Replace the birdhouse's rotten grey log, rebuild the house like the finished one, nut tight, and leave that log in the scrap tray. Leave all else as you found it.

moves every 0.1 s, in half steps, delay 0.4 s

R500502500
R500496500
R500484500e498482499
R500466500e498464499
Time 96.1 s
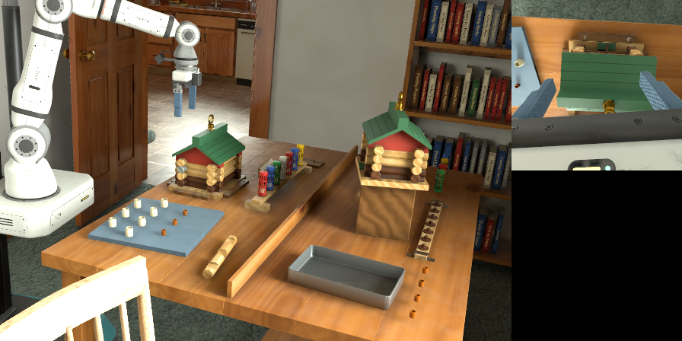C519 R455609699500600500525500597110e366534678

R500452500e498452499
R500448500e498454499
R500452500e498456499
R500458500e498456499
R500464500e500456500
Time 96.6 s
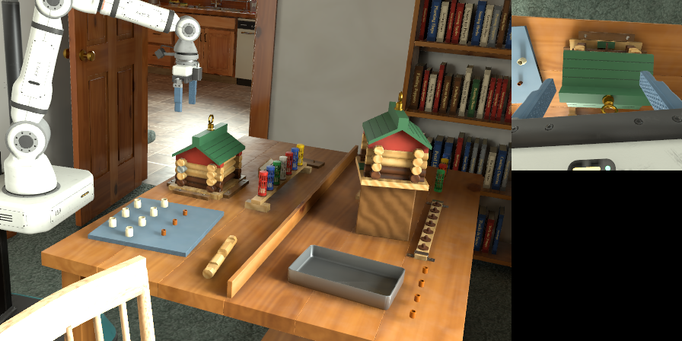C519 R455604699500600500525500597110e366531678

R500476500e500460500
hold
hold
hold
hold
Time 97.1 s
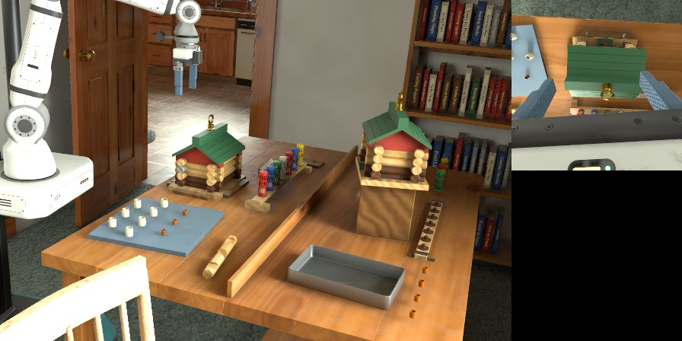C519 R455592699500600500525500597110e366520678

hold
B503500500
B512500500
B524500500
B532500500
B533500499
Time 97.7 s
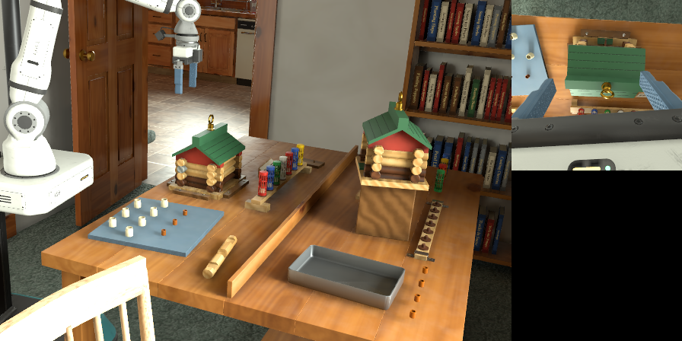C519 R455592699500600500525500597110e366517678

B527500499
B515500499
hold
R495500501
hold
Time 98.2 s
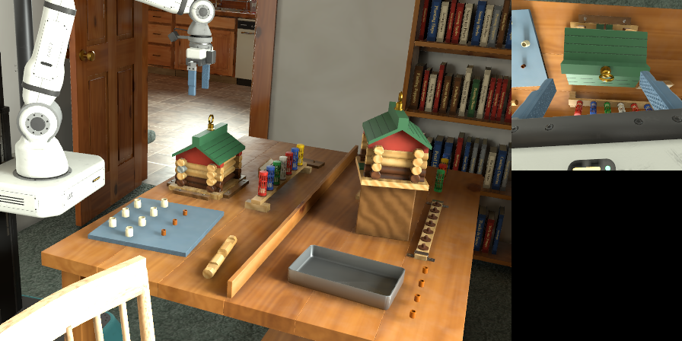C519 R467592696500600500525500597110e377517676

hold
hold
hold
hold
R502504501500512500460 B500500500
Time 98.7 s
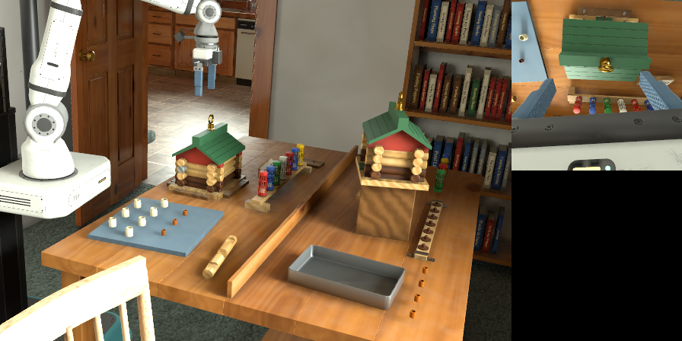C519 R470592695500600500525500597110e381517675

R502504504500524500460
R504506505500534500460
R504506505500536500460
R504506505500538500460
R504506505500538500460
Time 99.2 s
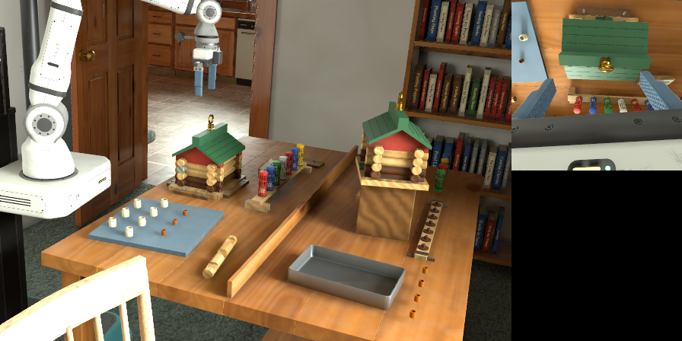C519 R470592695500600500527500596110e381517675

R504506505500538500464
R504506505500538500500
R506506506500538500500
R506506506500538500500
R504504505501538498500
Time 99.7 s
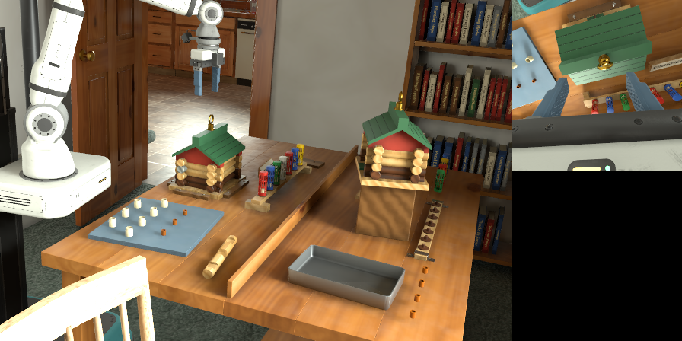C519 R471593696500600500556500583070e382517675

R504504505501538498500
R504506505500538500500
R504506505500538500500
R504506505500538500500
R504506505500538500500
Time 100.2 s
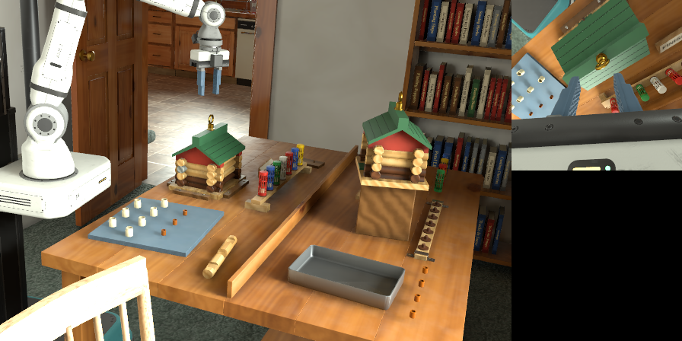C519 R473594698500600500580500560043e384518676

R504508505500538500500
R504508505500538500500
R503504506500538500500
R503504506500538500500
R504506505500538500500
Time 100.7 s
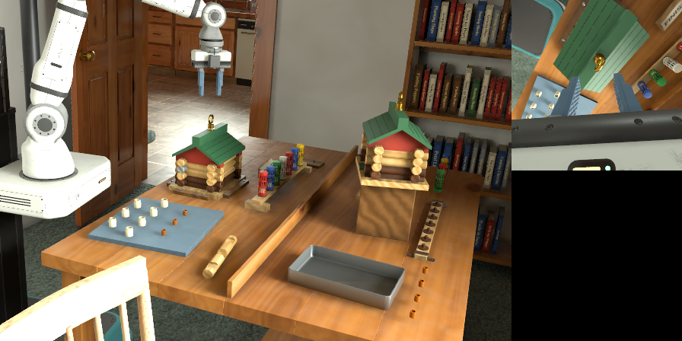C519 R474595699500600500596500529043e385518676

R504506505500538500500
R504506505500538500500
R504506505500538500500
R504506505500534500500
R504504505500528500500
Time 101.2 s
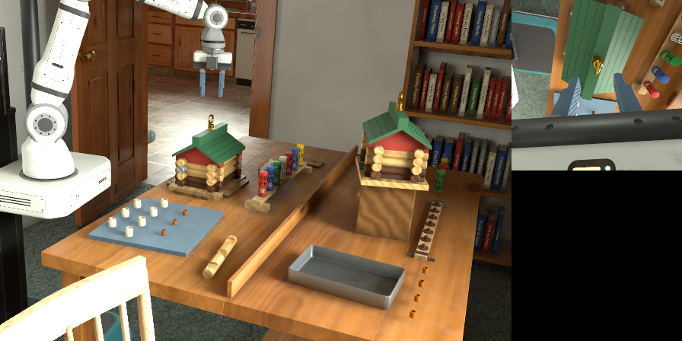C519 R475596700500600500600500496043e387518677

R503504502500518500500
R500502500
hold
hold
hold
